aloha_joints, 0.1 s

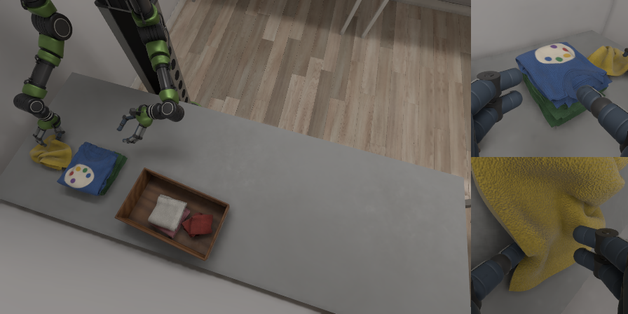R joints 6 -2 76 -1 -72 15, 511 -292 818, 62 -24 -74, 70 -26 67, 43, tips 0 -31 146, 12 30 147, -12 30 147. L joints 31 -15 95 72 -107 -3, 433 171 1001, 74 -59 -31, -62 -78 0, 50, tips 0 34 146, 12 -33 147, -12 -33 147. Torso joints 797. Base. Camera 697 722 1835, -33 -9 -94, -27 96 1
[0.540, -0.269, 1.665, 1.258, -1.874, -0.057, 0.39, 0.000, 0.034, 0.146, 0.012, -0.033, 0.147, -0.012, -0.033, 0.147, 0.107, -0.039, 1.329, -0.011, -1.257, 0.257, 0.34, 0.000, -0.031, 0.146, 0.012, 0.030, 0.147, -0.012, 0.030, 0.147, 0.797, 0.000, 0.000, 0.000]

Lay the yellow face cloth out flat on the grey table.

[0.540, -0.269, 1.666, 1.258, -1.874, -0.056, 0.40, 0.000, 0.034, 0.146, 0.012, -0.033, 0.147, -0.012, -0.033, 0.147, 0.119, -0.040, 1.334, -0.011, -1.261, 0.244, 0.35, 0.000, -0.031, 0.146, 0.012, 0.030, 0.147, -0.012, 0.030, 0.147, 0.797, 0.000, 0.000, 0.000]
